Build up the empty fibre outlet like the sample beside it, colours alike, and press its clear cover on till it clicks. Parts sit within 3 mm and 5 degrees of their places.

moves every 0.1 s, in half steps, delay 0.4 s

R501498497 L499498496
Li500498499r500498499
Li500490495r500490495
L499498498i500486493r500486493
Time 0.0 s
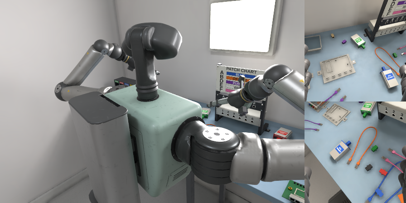C524 R575602453479565572597525506126t500425645i523574647m500574647r477574647e621580339 L497574532577558528536497407127t500576645i523426647m500426647r477426647e388580490

Li500480489r500480489
Li500485491r500485491
Li500487491r500487491
Li500491492r500491492
hold
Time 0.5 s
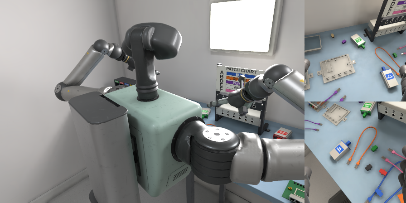C524 R576602453479566572597525506126t500425645i523574647m500574647r477574647e621580339 L497574532577558528536497407127t500576645i523412640m500426647r477412640e388580490

hold
Ri500503499r500503499
Ri500511495r500511495 Li500499500r500499500
Ri500517491r500517491 Li500500501r500500501
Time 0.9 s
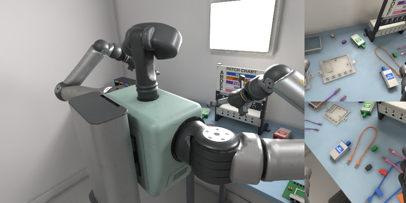C524 R576602453479566572597525506126t500425645i523574647m500574647r477574647e621580339 L497574532577558528536497407127t500576645i523400631m500426647r477400631e388580490

Ri500521487r500521487 Li500500501r500500501
Ri500517489r500517489
Ri500512492r500512492
Ri500508494r500508494 Li500499499r500499499
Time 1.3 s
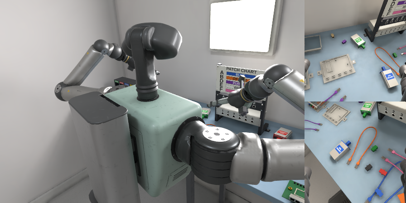C524 R576602453479566572597525506126t500425645i523583643m500574647r477583643e621580339 L497574532577558528536497407127t500576645i523397628m500426647r477397628e388580490

hold
hold
R498496497 L501494497
R498488497e500490500 L501486497e499486503
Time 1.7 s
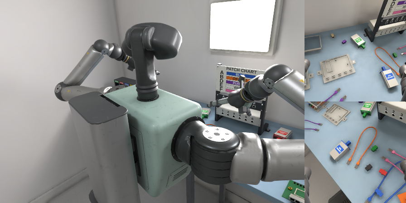C524 R576602453479566572597525506126t500424645i523602630m500574647r477602630e621580339 L497574532577558528536497407127t500576645i523399630m500426647r477399630e388580490

R499476498e500476500 L499476496e500476500
R501464497e500466500 L499464496e501466502
R499456496e501462502 L498454497e503460505
R498452497e499458503 L499452498e503458508
R499458498e501460502 L501458497e502460503
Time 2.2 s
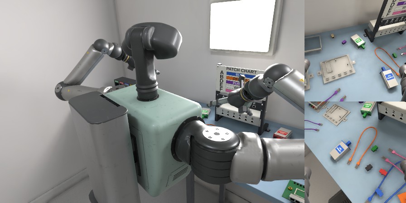C524 R575600454479565572597525506126t500424645i523603629m500574647r477603629e621578339 L497572532577558528536497407127t500576645i523399630m500426647r477399630e388578490

R501462497e500466500 L499462496e502464503
R499462496e500466500 L498462497e501464502
R498460497e500460500 L499458498e500458500
R498458497e500458500 L498458497e499458498
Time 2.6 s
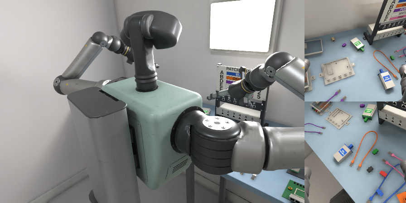C524 R575591453479565573597525506126t500424645i523603629m500574647r477603629e621569340 L497563532577557528536497407127t500576645i523399630m500426647r477399630e389569491

R501456497e500460500 L499456496e499458503
R501460497e500462500 L499458496e501460502
R499464498e502462499 L501462497e500462500
R498468497e500470500 L499468498e501468502
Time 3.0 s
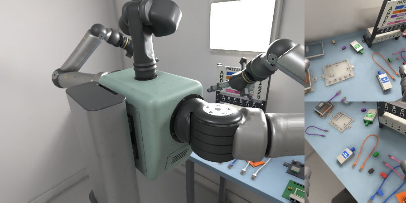C524 R575582453479566572597525506126t500424645i523603629m500574647r477603629e621560340 L497554532577558528536497407127t500576645i523399630m500426647r477399630e389560491

R499464496e500468500 L498464497e502468503
R501460497e500464500 L499460496e501462502
R501462497e500462500 L499462496e499460498
R498460497e500462500 L499460496e502458499
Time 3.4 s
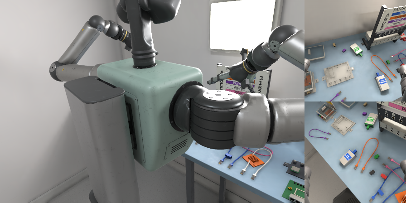C524 R575574454479566572597525506126t500424645i523603629m500574647r477603629e621552340 L497546532577558528536497407127t500576645i523399630m500426647r477399630e389552491

R498458497e500460500 L501456497e499456503
R499462496e500464500 L501462497e501462502
R501464497e500466500 L498466497e500466500
R501470497e501466497 L498470497e495464493
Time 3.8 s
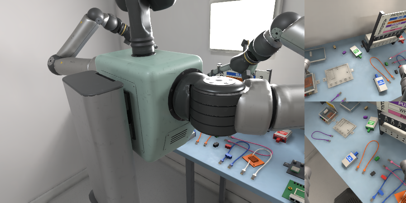C524 R575566454479566572597525506126t500424645i523603629m500574647r477603629e621544340 L497538532577558528536497407127t500576645i523399630m500426647r477399630e389544491

R498482497e501478497 L499478496e495472493
R499492496 L499490496e500490500
hold
hold
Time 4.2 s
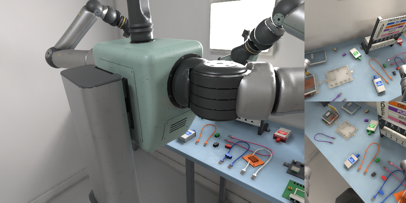C524 R575557454479565573597525506126t500424645i523603629m500574647r477603629e621535339 L497530532577558528536497407127t500576645i523399630m500426647r477399630e388536490

hold
hold
R500506500498510508500t500502500m500498500 L497510495491494497500t500498500m500502500e491496484
R504516502495522518500t500505500m500495500 L496524498479486495500t500495500m500506500e484490472
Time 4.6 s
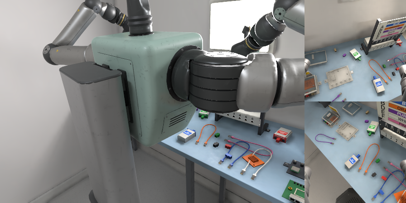C524 R575556453479566572597525506126t500424645i523603629m500574647r477603629e621535339 L497528532577558528536497407127t500576645i523399630m500426647r477399630e388534490

R508524504492532527500t500509500m500492500 L492532506467478491500t500491500m500509500
R513528508488542535500t500510500m500490500 L489538512455472487500t500490500m500510500
R519530514486552546500t500510500m500489500 L486542519445464484500t500490500m500510500
R520528518487558552500t500509500m500489500 L487544523438456484500t500492500m500510500
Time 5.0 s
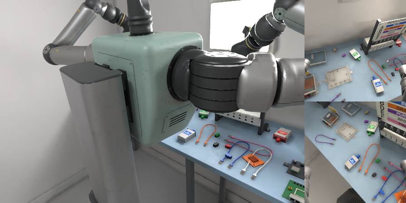C524 R576557454480565573596529500126t500426645i523603629m500572647r477603629e621535340 L497530532577558527539492408127t500574645i523399630m500427647r477399630e387534487

R519528516488564557500t500507499m500489499 L486546519433452483500t500493500m500511500
R518530512489568561500t500506499m500489499 L486546512430448483500t500494500m500511500
R517528510490568563500t500506500m500489500 L487546506430448483500t500494499m500511500e498516494
R517526510490568563500t500507500m500489500 L491544504430448483500t500493499m500511500e499516498
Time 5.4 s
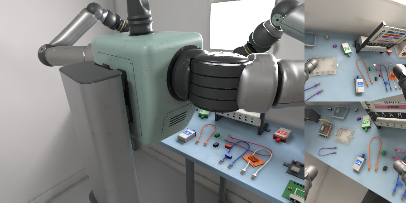C524 R579564457485567573577554466105t500437646i523603629m500560647r477603629e621539343 L495540536576560524556457429106t500563646i523399630m500440647r477399630e385535483

R517526510491568562500t500508500m500489500 L491542504428446484500t500492499m500511500e499510498
R514526510491568562500t500509500m500488500 L491542504429444485500t500492500m500512500e499508498
R511526509494568562500t500509500m500488500 L491540501429444485500t500491500m500512500e499510498
R510526508496570561500t500509500m500488500 L493540500429444485500t500491500m500512500e501512497
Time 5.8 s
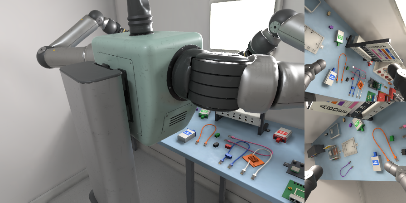C524 R584571460491568573520573434085t500444645i523603629m500547646r477603629e621543346 L492550539575562520565425487086t500556645i523399630m500453647r477399630e384538481

R511524505496568561500t500509500m500490500 L492540498430444487500t500491500m500511500e500510500
R511524505496568561500t500509500m500495500 L493538497430442487500t500491500m500505500e501512497
R509526506499570562500t500509500m500496500 L494538495430442487500t500491500m500504500
R507526507500570560500t500510499m500498500 L494538495432442486500t500489500
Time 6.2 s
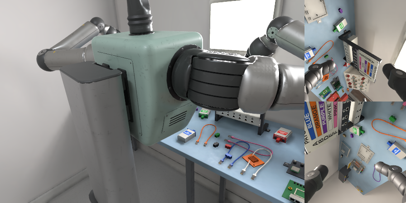C524 R587577463496569572451562438063t500453645i523603629m500533647r477603629e621548349 L490560541574565517548430553064t500548645i523399630m500466647r477399630e384540480

R506528505501570562500t500511499 L494538495430442487500t500488500
R507526503502570559500t500504499m500493498 L494536492432442489500t500496499i500499499m500507498r500499499
R506526501502570559500t500514497i500497502m500477492r500497502 L496538491432442489500t500486496i500501501m500523492r500501501e501514497
R504526502505570560500t500501500i500500499m500501500r500500499e497514509 L498538489433442488500t500498500i500499499m500499500r500499499e501520497
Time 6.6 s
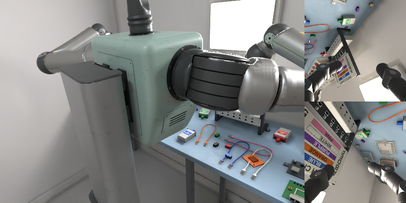C524 R589583465501571571406526476046t500462645i523603629m500526646r477603629e620553352 L489569541573566515509469595047t500538645i523399630m500474647r477399630e383543479

R504526502506570561500t500503501i500501499m500507502r500501499e499498503 L498538489433440490500t500498500m500498501e501518497
R503528501506570561500e499504506 L496538488433438490500t500501502i500498498m500487504r500498498e502516496
R503528501506570559500e494518509 L496538488433440490500t500500501e498514494
R500530500509572559500 L497538485432438489500i500497497r500497497e501516494
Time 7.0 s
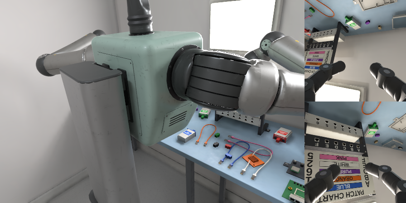C524 R590590467507572569406481529023t500473644i523601631m500513643r477601631e619557355 L488578540573567513465520591023t500527644i523399631m500487643r477399631e383546477

R500530500511572558500 L498538487433438490500m500498500e501516494
R499530498511572558500 L499540484433438490500e501514494
R499530498511572558500 L499540484434440489500e502518492
R498532497512572557500 L499540481434438489500e502518492
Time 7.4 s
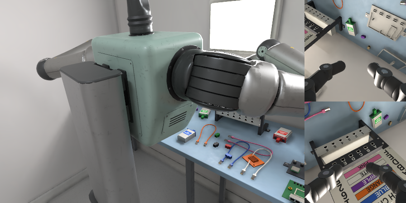C524 R591596468511573568451445567034t500473645i523603629m500524646r477603629e618560356 L488587538572569512435561545034t500527645i523400631m500476647r477400631e383550476

R496532498514572556500 L501540477436438491500e502522489
R495534496515572557500 L502542474434438492500
R495534496516570555500 L501544477436440491500
R494536495515568553500 L501546480438442491500
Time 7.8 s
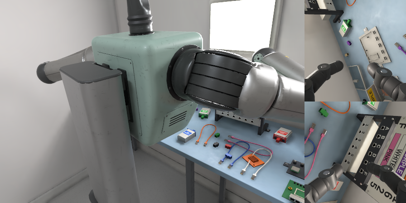C524 R591603468516573566519432571034t500473645i523603629m500525646r477603629e615567358 L487596535571569510434572477035t500527645i523400631m500475647r477400631e383553473

R495528496514554541500 L500536486452454494500e504522492
R497520495509538528500e481534501 L499524491471470496500
R497516495508530522500e470548506 L498520494476478497500
R495514496506528520500e433592512 L498520494477480499500
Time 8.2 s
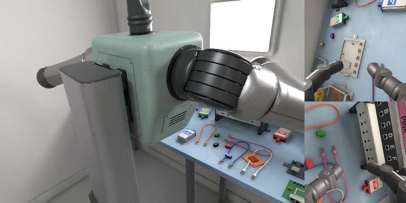C524 R591611468520574564577447537034t500473645i523603629m500525646r477603629e611576359 L488606531571570509462548421035t500527645i523400631m500475647r477400631e383558471

R493518497508530522500e390626520 L499522496477478499500
R494532495512542531500e353636516 L499528496474474498500
R492542491513556537500e337622513 L498532494473472496500e500502500
R489550488510548529500e380576478 L497526495478476496500e497488502
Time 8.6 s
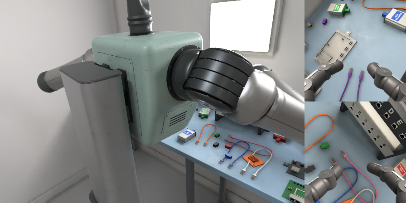C524 R590616467523574563593465508034t500473645i523603629m500525646r477603629e603589360 L488613530571570508484527405035t500527645i523400631m500475647r477400631e384561470

R487556487506530515500e466524433 L498518497484484499500e497484507
R488556486502520506500e532488420 L499512496490490500500e500492507
R489560488502516503500 L502510496493492500500
R486572490501512502500
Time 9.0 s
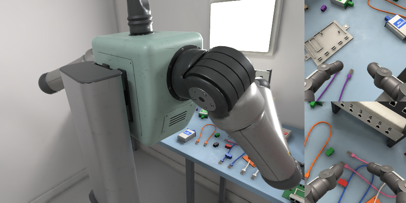C524 R588623467525575561596489474034t500473645i523603629m500525646r477603629e573613361 L488619529570571508504508400035t500527645i523400631m500475647r477400631e384561469

R486584490499508498500e561458465
R492574491e534476482
R495552493501502497500e517488493
R499528496e510492500
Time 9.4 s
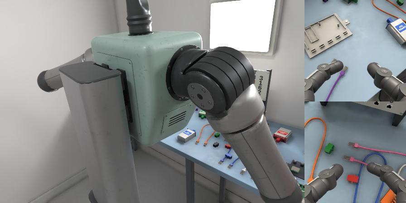C524 R585635465529576558592495460034t500473645i523603629m500525646r477603629e579610349 L488622529570571508511501401035t500527645i523400631m500475647r477400631e384560470

hold
hold
hold
hold
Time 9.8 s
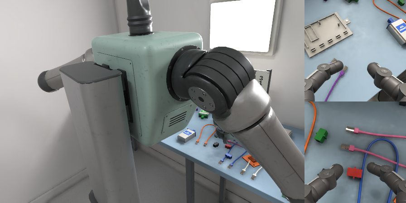C524 R583652464533577555590493456034t500473645i523603629m500525646r477603629e587604344 L487622529570571508512500401035t500527645i523400631m500475647r477400631e384560470

hold
R498496497
L499496496
R499498496
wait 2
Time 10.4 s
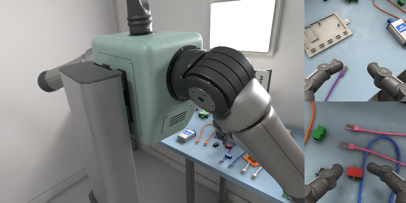C524 R584652464533576555590493456034t500473645i523603629m500525646r477603629e587604344 L488622529570571508512500401035t500527645i523400631m500475647r477400631e384560470

R500502500492500503500e462528509
R500508500484502509500e428550518
R498522497484504509500e438540519 L498498497499500498500
R499532496489502505500
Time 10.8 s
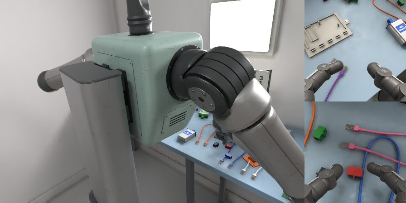C524 R583652463533576556590493456034t500473645i523603629m500525646r477603629e587603344 L488622529570571508512500401035t500527645i523400631m500475647r477400631e384560470

R501532497
R501528497498500501500
R502516496
L501498497
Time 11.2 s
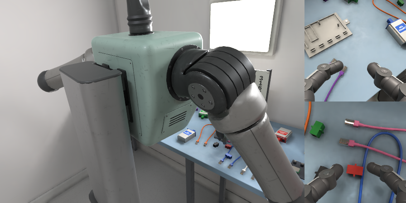C524 R583656463530583547589493456034t500473645i523603629m500525646r477603629e576611348 L487622529570571508512500401035t500527645i523400631m500475647r477400631e384560470

hold
Rt500502500m500499500
R501504497t500505500m500496500
hold
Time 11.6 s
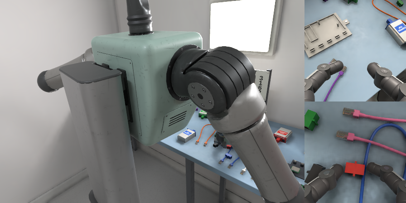C524 R583660463529584547589494456033t500473645i523603629m500525646r477603629e576611348 L487622529570571508512500401035t500527645i523400631m500475647r477400631e384560470

Rt500505500m500496500
Rt500505500m500496500
Rt500501500m500500501
Rt500503499i500498502m500495499r500498502
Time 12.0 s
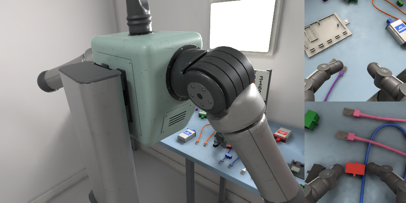C524 R583660463529584547590494456030t500475645i523603629m500523646r477603629e576611348 L487622529570571508512500401035t500527645i523400631m500475647r477400631e384560470

Ri500495505m500494498r500495505
Rt500505499i500494505m500493498r500494505
Ri500495504r500495504
Ri500496503r500496503
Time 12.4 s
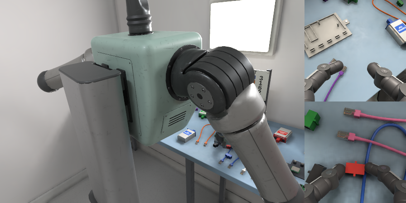C524 R583660464529584547590494456027t500477645i523603629m500522647r477603629e576611348 L487622529570571508512500401035t500527645i523400631m500475647r477400631e384560470

Ri500495504r500495504
Ri500495504r500495504
R502500496
R501480497i500499500r500499500
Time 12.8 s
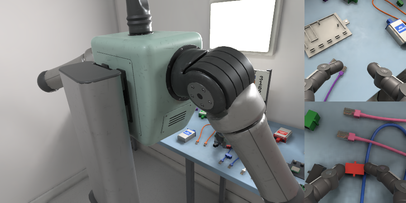C524 R583660464529584547589494456025t500477645i523596634m500520646r477596634e576611348 L487622529570571508512500401035t500527645i523400631m500475647r477400631e384560470

R497454502499494498500
R487436513500480500500t500504499i500501499m500495498r500501499
R478430525500468500500i500498501r500498501e420534553
R473440535499454498500i500498501r500498501e411528586
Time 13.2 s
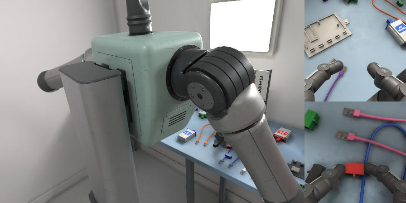C524 R583659463529584546589494456025t500477645i523592638m500520647r477592638e575612348 L488622529570571508512500401035t500527645i523400631m500475647r477400631e384560470

R471454542499446498500t500503499e412514612
R471468542500446500500e438496615
R471472542500450500500e534474581
R470476540500450500500t500504499e633448537
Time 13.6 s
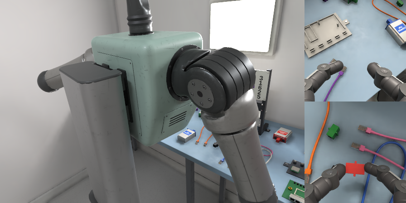C524 R579645469518584552597493478025t500478645i523591638m500520646r477591638e559618359 L487622529570571508512500401035t500527645i523400631m500475647r477400631e384560470

R471480539497444499500i500499501r500499501e648432532
R471480539498442501500e614428546
R470478540498446501500e577432552
R473480535498456501500e553440549
